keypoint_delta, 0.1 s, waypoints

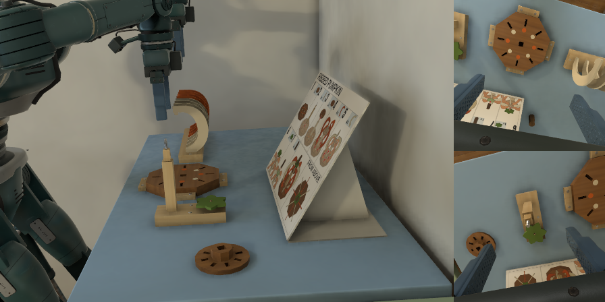R -141 208 1002, 1 100 0, -4 0 100, 90. L -125 127 1254, 0 100 0, -4 0 100, 110. Base. Camera 455, -2 29 96, 100 6 0

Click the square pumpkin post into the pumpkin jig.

R501592498497500546500499457 L496530594485500499514501502 B500499500
